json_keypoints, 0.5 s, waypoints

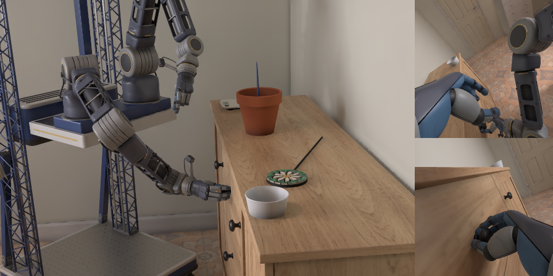R 716 13 662, 70 70 -14, 71 -70 8, 8, tips 14 28 102, 20 48 102, 3 49 104, -10 47 102. L 560 -42 924, -17 -25 -95, -77 63 -3, 18, tips 13 -18 104, 13 -61 105, 6 -37 63, -8 -34 56. Camera 1846 -1335 1369, -64 71 -29, 75 66 -4
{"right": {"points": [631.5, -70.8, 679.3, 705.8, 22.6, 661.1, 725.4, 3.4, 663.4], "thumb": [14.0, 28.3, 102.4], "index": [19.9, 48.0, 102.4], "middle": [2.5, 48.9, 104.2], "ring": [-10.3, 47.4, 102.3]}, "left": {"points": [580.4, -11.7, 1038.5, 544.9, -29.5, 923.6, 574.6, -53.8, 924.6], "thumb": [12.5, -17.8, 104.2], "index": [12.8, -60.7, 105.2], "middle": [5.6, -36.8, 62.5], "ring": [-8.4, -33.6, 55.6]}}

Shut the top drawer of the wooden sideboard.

{"right": {"points": [630.1, -74.9, 677.0, 693.7, 29.6, 657.5, 736.6, -13.3, 662.5], "thumb": [12.5, 6.2, 103.9], "index": [18.6, 73.4, 105.0], "middle": [2.6, 71.0, 104.9], "ring": [-10.3, 68.6, 102.3]}, "left": {"points": [580.7, -11.5, 1038.6, 545.0, -29.2, 923.7, 575.1, -53.9, 924.8], "thumb": [12.5, -17.3, 105.0], "index": [12.5, -60.8, 105.4], "middle": [5.6, -36.9, 62.7], "ring": [-8.2, -33.6, 55.0]}}
